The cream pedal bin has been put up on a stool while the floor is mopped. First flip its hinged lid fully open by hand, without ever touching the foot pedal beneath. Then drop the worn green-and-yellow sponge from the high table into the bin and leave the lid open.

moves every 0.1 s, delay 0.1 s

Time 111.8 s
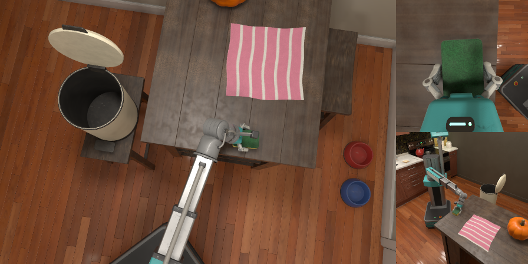C581 R547796292565576494491500400070e507759271

hold
hold
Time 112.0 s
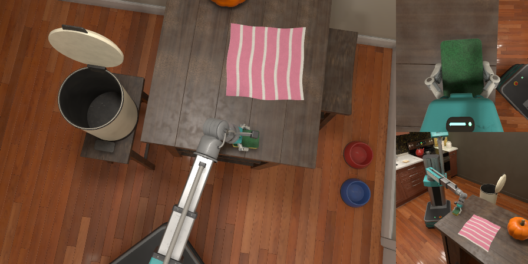C581 R547796292565576494491500400063e507759271

hold
hold
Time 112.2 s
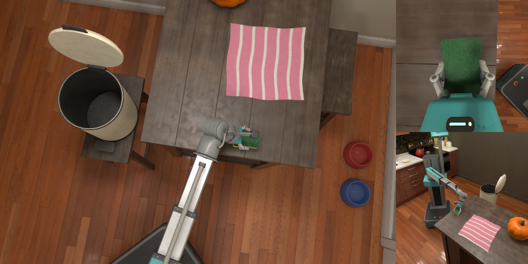C581 R546796292565576494491500400052e506759272

hold
R502501500500500500494
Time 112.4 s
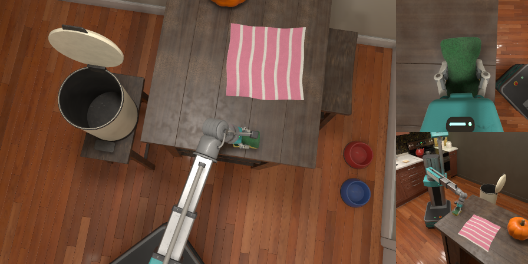C581 R546796292565576494491500400045e506759272

hold
hold
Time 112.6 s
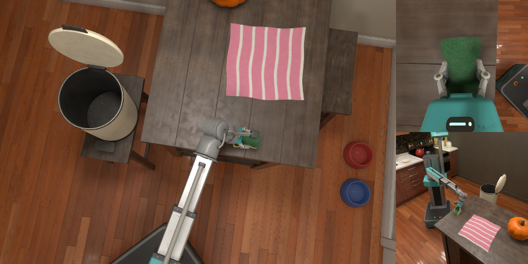C581 R546796292565576494491500400044e506759271

hold
hold
R501499500
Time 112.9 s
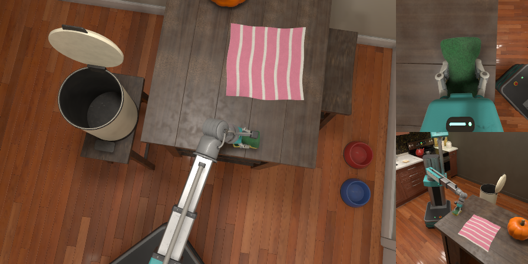C581 R546796292565576494491500400042e506759271

R502493500500500500509e501492499
R502484500500500500490e501484500
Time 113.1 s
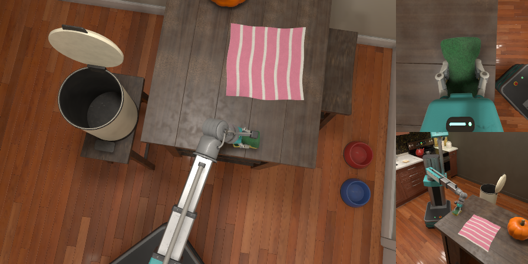C581 R546796292565576494491500400042e506759271

R501476500500500500508e500479500
R500471500e498477500
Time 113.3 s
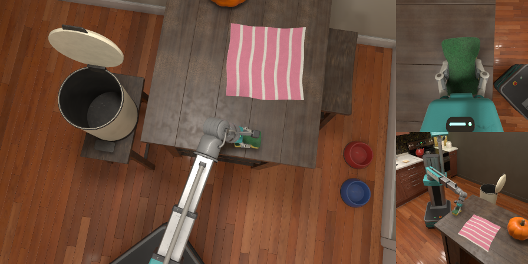C581 R547792292565576494491500400040e507756271

R500472500e498478500
R500473500e499478500
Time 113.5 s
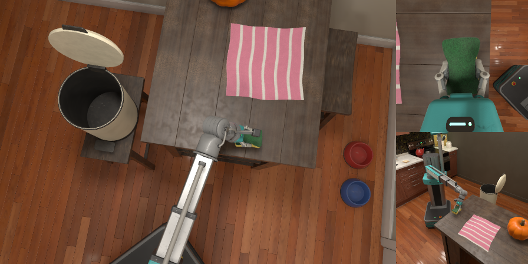C581 R547786292566575494491500400043e506751271

R500475500e500478500
R500479500e502478499
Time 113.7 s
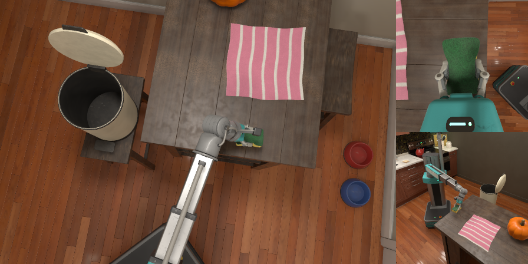C581 R547781292566575494491500400043e506746271

R500487500e502485499
hold
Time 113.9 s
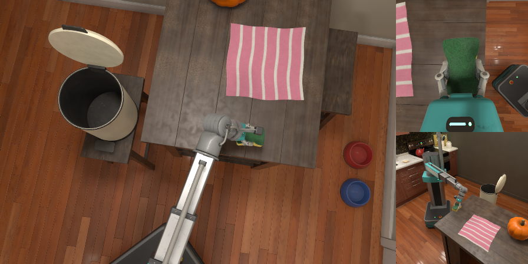C581 R547777292565576494491500400043e507741271

hold
hold
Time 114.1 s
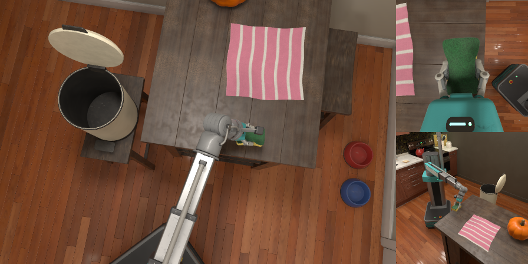C581 R547776292565576494491500400043e507739272

hold
R491500502500497500500
R481500506500493500500
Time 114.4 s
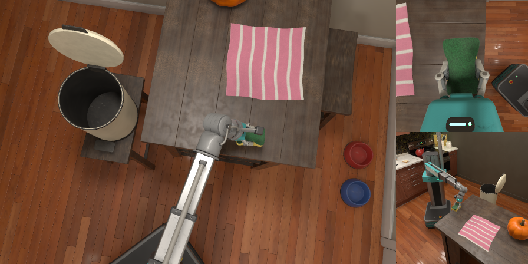C581 R547777292565576494491500400043e507739272

R470499509500489499500
R463498512500487499500
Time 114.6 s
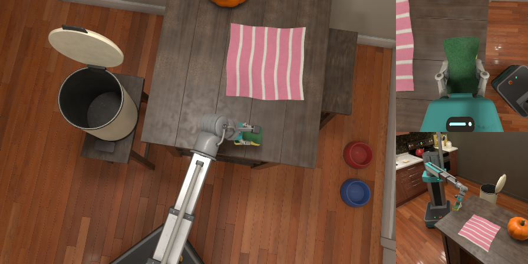C581 R543777293565576498496500400043e503739271

R457498513500485499500
R452498515500483499500
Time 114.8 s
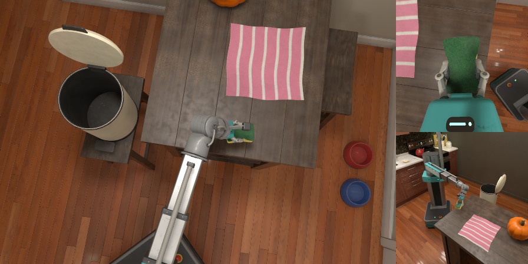C581 R535776296566575504506500400043e496739270

R449498515500482498500
R448498515501481498500
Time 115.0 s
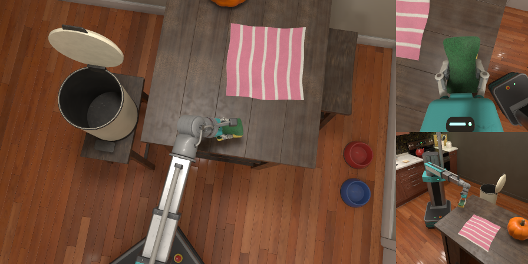C581 R524776299566575512519500402043e487739269

R448498515501481498500
R449497515501482498500
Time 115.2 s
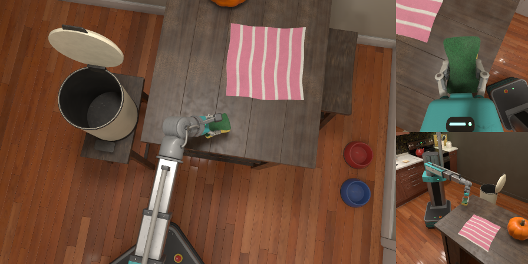C581 R513775303564573522532500405043e477739268

R449497515501482498500
R448497515501482498500
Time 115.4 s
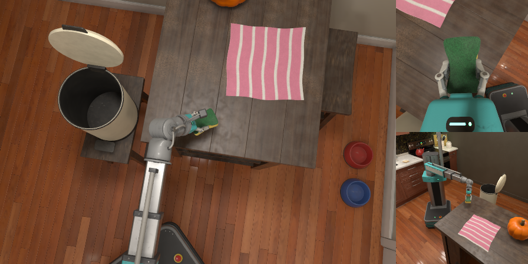C581 R501775306562572531545499411043e468739266

R448497514501482498500
R448497514501483498500
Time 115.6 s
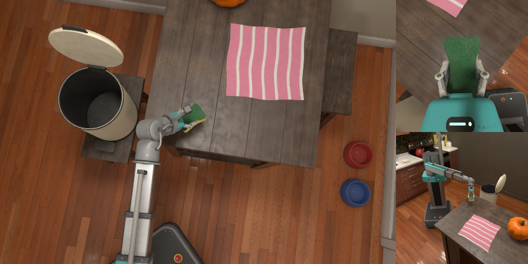C581 R490774309559571539557499418043e460739265

R448497514502483498500
R448497513502483498500
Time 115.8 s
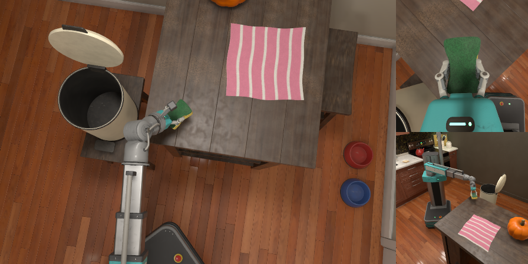C581 R478773313554569547567498426043e452739265

R448497512501484498500
R448498513501484499500
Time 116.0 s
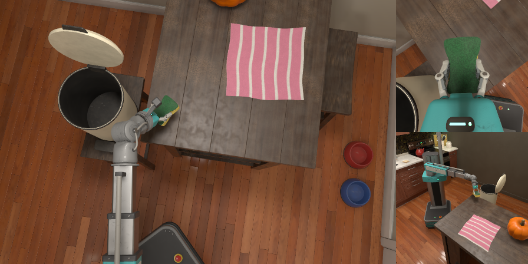C581 R467773316549568555576498435043e444739264

R447498513501484499500
R447498512501485499500
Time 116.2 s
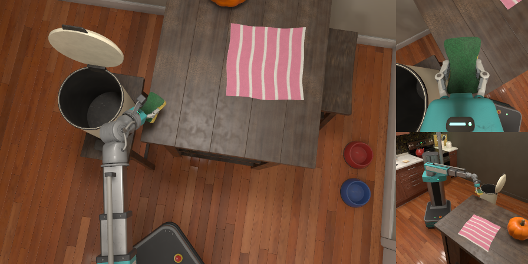C581 R455772318543567560583497444043e436739264

R447499511500486500500
R447501511499486500500
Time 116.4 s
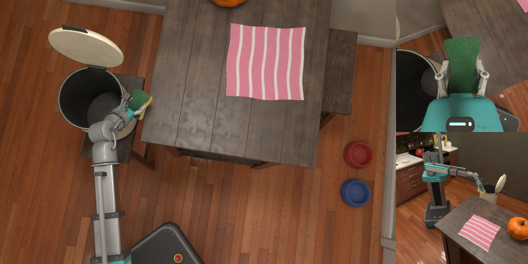C581 R443772321537566566589496454043e429739264

R447502511498487501500
R447504510497488502500
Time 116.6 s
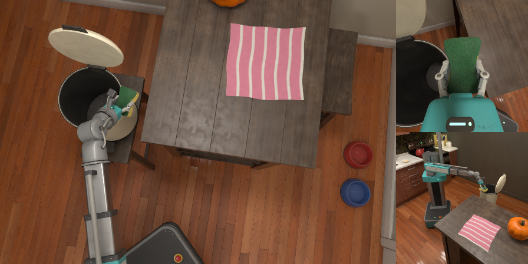C581 R432772323530566569593496463043e422739265

R448507509495490503500
R451509507493491504500
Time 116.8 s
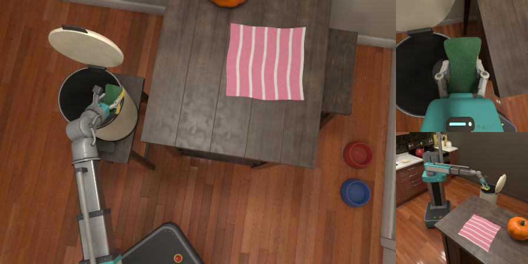C581 R420773326523568570596496472043e414739267

R456510506492493504500
R463509504492494504500
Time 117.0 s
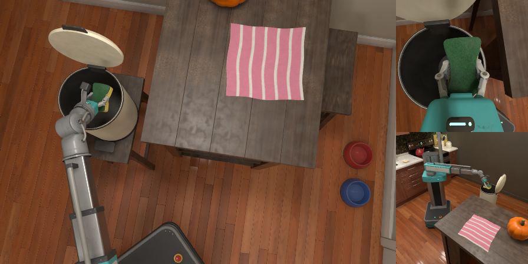C581 R409775327517572567598497479043e407739270

R473507503494496503500
R481505502495497502500
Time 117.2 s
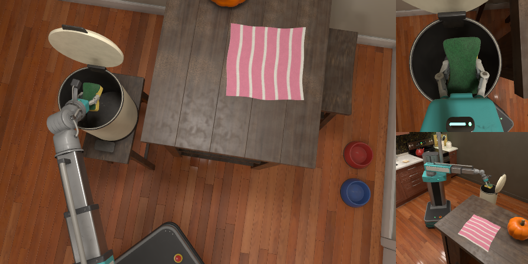C581 R400777328512576564599499483043e402739273

R490503501
hold
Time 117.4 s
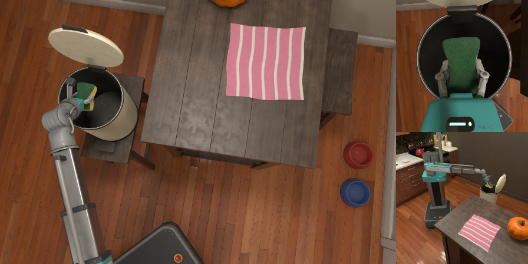C581 R396778329510579561599499485043e399739275

R501500500500500501500
hold
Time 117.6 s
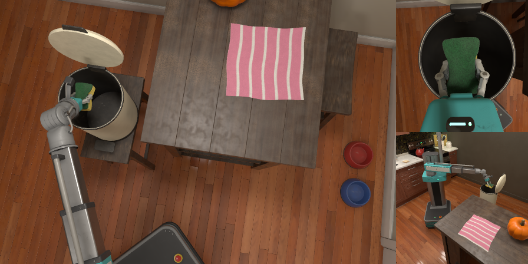C581 R395778329509579561599500486043e398739276

hold
hold
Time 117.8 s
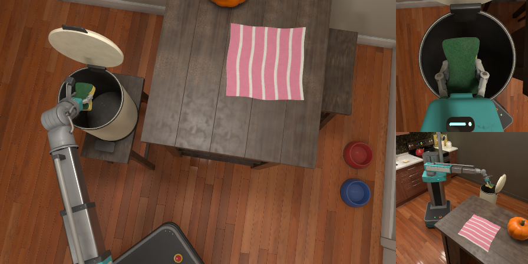C581 R395778329509579561599500486043e399739276

hold
R500500500500500500527
hold
